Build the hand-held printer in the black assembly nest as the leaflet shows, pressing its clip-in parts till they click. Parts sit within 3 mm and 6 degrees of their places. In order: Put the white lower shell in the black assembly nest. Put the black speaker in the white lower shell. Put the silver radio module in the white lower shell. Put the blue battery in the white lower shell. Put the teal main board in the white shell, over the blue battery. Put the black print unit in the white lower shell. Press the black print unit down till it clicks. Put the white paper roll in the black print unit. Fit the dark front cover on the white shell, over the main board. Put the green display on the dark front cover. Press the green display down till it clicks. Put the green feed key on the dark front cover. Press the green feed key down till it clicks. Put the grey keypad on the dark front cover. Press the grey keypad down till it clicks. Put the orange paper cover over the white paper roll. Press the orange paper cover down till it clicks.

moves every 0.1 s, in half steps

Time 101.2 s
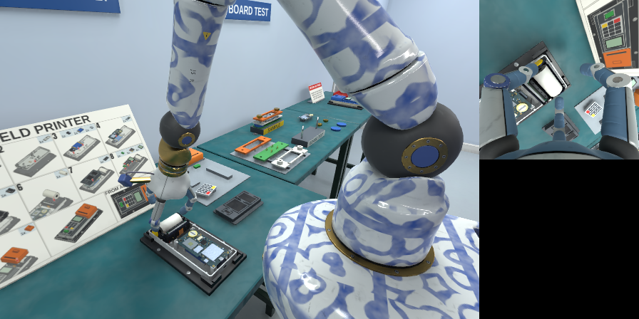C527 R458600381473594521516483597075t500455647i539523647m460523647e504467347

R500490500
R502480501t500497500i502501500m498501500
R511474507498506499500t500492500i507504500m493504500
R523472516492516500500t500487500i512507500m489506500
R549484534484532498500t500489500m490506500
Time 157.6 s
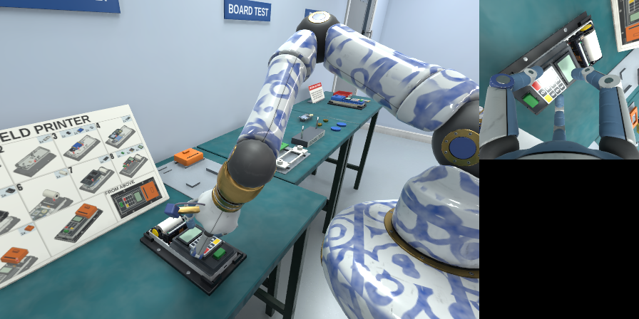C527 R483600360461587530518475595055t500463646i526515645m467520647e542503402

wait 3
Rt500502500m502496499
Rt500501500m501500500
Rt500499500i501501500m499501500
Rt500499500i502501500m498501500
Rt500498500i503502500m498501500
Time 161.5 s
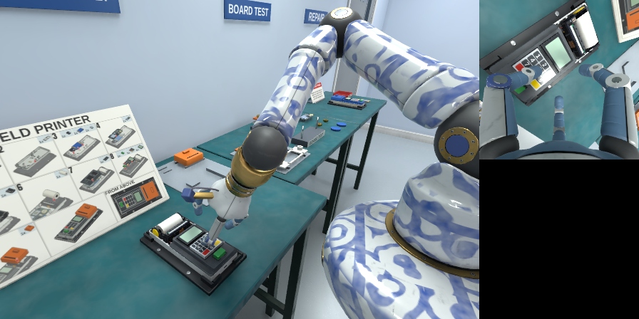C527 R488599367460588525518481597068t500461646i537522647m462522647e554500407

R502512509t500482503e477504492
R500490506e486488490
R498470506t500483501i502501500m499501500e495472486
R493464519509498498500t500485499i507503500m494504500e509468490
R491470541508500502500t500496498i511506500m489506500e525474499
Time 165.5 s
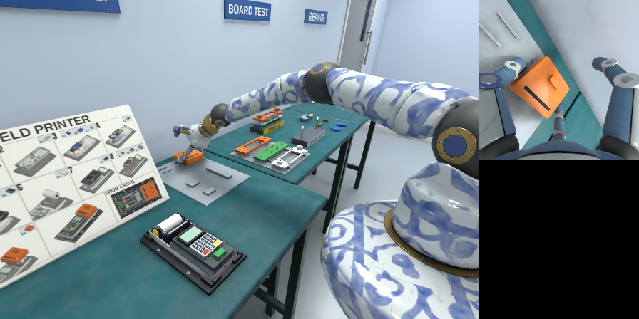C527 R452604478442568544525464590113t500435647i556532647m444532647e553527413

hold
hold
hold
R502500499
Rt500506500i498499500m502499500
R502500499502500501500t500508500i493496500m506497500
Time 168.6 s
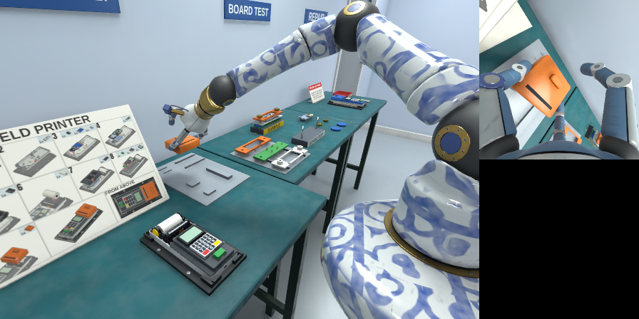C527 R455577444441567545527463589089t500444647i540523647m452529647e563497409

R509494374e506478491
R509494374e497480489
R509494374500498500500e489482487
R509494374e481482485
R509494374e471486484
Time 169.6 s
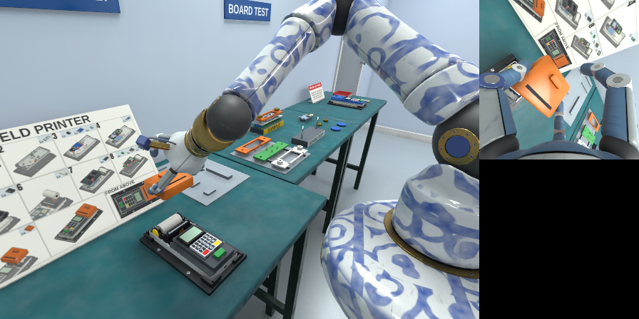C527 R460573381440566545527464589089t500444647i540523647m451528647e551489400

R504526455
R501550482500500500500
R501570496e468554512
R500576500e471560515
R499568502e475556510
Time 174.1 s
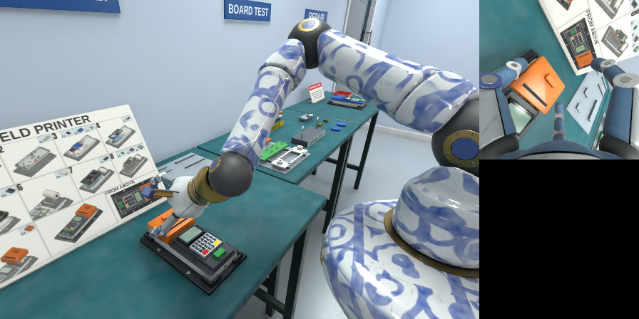C527 R461595377439565546527462589108t500438647i554531647m446531646e538505401

R504466509496500493500e526470505
R509484521490500485500
R518498542481500472500
R524504558471500461500
R519504551472500466500e544470508
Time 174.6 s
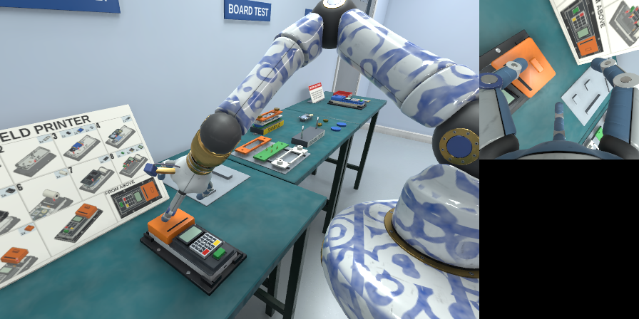C527 R465592387456583534520472594108t500438647i554531647m446531646e548495402

R512504534479500478500
R506514516489500487500
R503522505
R502518501
R502512501
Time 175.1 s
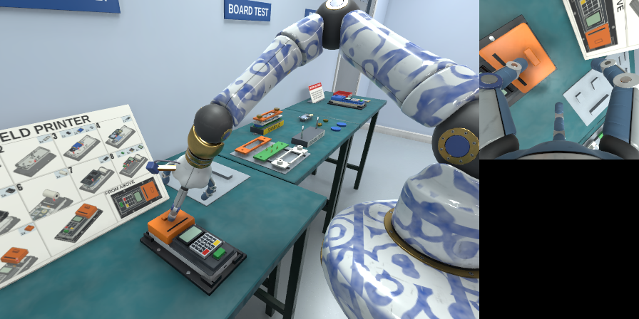C527 R467596389463588528517477596108t500438647i554531647m446531646e551496404

R502512501
R500514500
R499516502t500499500
R501516504t500498500
Rt500497500
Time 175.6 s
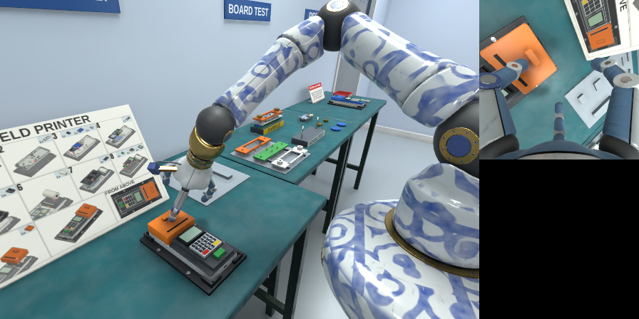C527 R467597389462589526518479596107t500440646i554531647m446531646e551497404

Rt500497501
Rt500496501
R499512502507500498500
hold
Rt500496501
Rt500495501
R499508502
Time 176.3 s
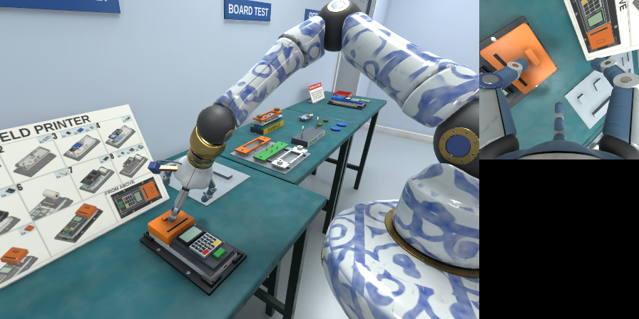C527 R467597389462589526518480596108t500439647i554531647m446531646e551497405

R499498502
R500476500t500495500e498484491
R501452498e507470488
R503440495t500501499e514460485
R508440494t500500499i503501499m497502500e519458484
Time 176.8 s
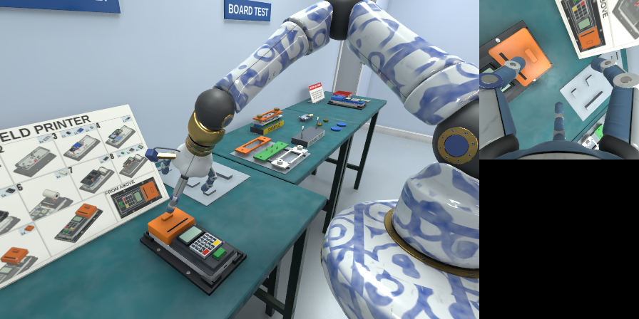C527 R467587389463588528517477596110t500435647i554532647m446531646e553491402

R516440488t500497499i505503499m495503500e525456484
R526442480t500497500i504502500e529456483
R531446477e534458482
R529452479e532462482
R519466484e522474487
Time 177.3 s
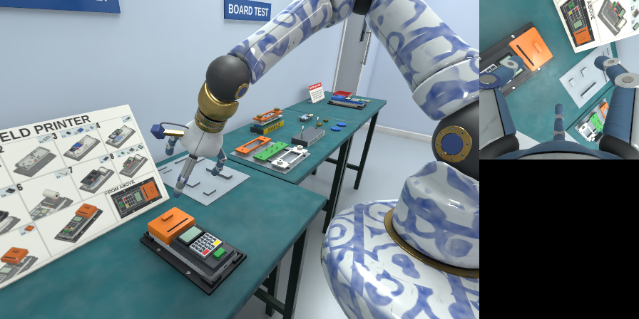C527 R474573384462588529518476596119t500432647i559534647m442534646e562480398

R511482490
hold
hold
R500500500
hold
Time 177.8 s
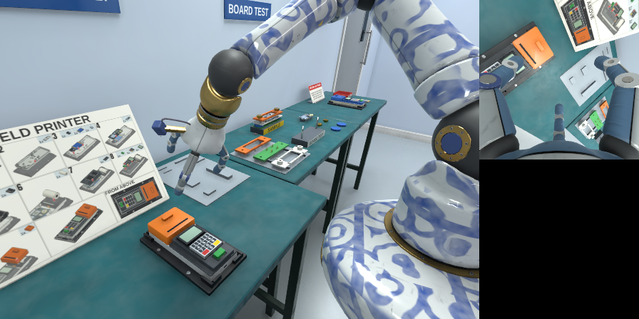C527 R475571383463588529518476596119t500432647i559534647m442534646e563478397

hold
hold
hold
hold
hold
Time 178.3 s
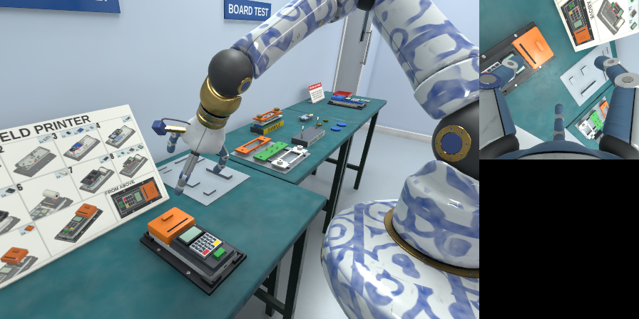C527 R475571383463588529518476596119t500432647i559534647m442534646e563478397

done
